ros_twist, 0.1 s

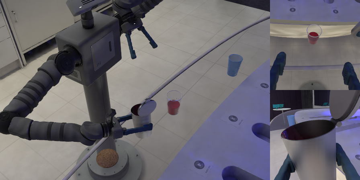R 518 -240 146, 53 83 -15, 85 -51 15, 79. L 332 49 280, 62 -17 -77, -26 -96 0, 124. Camera 989 -936 1063, -45 61 -66, 82 57 -4

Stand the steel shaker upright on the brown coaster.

right_twist: {linear: {x: -0.099, y: -0.201, z: -0.010}, angular: {x: 0.13, y: 0.27, z: -0.12}}
right_gripper: {position: 0.055}
left_twist: {linear: {x: 0.000, y: 0.000, z: 0.000}, angular: {x: 0.00, y: 0.00, z: 0.00}}
left_gripper: {position: 0.124}
